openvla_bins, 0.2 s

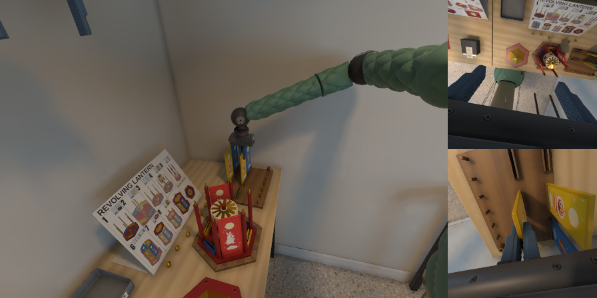R 95 38 1023, 9 87 48, -93 -10 36, 5. L -269 -183 311, 10 87 48, 39 -47 79, 110. Base. Camera 710, -9 -87 -48

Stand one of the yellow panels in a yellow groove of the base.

126 108 117 128 128 128 1 128 128 128 128 128 128 255 128 128 128
